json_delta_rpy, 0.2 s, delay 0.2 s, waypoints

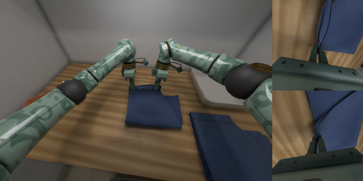R 606 -58 853, -17 10 -98, -98 -5 17, 8. L 597 79 849, -17 -12 -98, -98 -5 17, 8. Base. Head 7 47. Camera 195 10 1259, 67 8 -74, 12 -99 0

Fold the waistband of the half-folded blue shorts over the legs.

{"right": {"position": {"x": 16.4, "y": 0.6, "z": -27.5}, "rotation": {"roll": -0.1, "pitch": 0.5, "yaw": 0.0}, "grip": 0.05}, "left": {"position": {"x": 17.0, "y": 0.1, "z": -26.1}, "rotation": {"roll": -0.1, "pitch": 0.5, "yaw": 0.0}, "grip": 0.05}, "base": {"forward": 0.4, "left": -0.1, "turn_left": 0.0}}
